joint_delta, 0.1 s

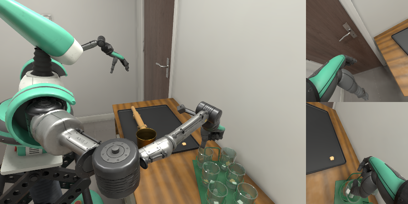R joints 96 70 -81 88 95 -58 -13, 598 -352 912, -1 -1 -100, 88 48 -1, 17, tips 17 25 107, 17 69 108, 6 43 74, -10 40 65, -21 40 59. L joints 73 88 -41 109 81 -76 25, 504 416 1023, 0 0 -100, -100 -7 0, 96, tips 15 12 123, 21 -104 125, 4 -107 126, -13 -107 122, -28 -103 103. Torso joints 185. Base. Camera 117 -775 1387, 43 79 -44, 88 -47 2

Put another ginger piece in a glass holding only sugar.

R493481493570420522635501t500499500i500500500m500500500r500500501l500499501 Lt500499500i500498500m500500500r500501500l500498499 B500500500
